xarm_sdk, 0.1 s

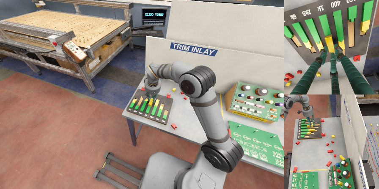R 493 298 46, 16 1 -99, -46 88 -7, 27. Base. Camera 12 196 680, 60 23 -77, 35 -94 0
arm.set_servo_cartesian([493.2, 298.2, 46.4, -176.1, 8.1, -151.9])
arm.set_gripper_position(178)
base.move(0.0, 0.0, 0.0)

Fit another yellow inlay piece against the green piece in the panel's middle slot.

arm.set_servo_cartesian([493.2, 298.3, 38.4, -176.1, 8.0, -151.9])
arm.set_gripper_position(159)
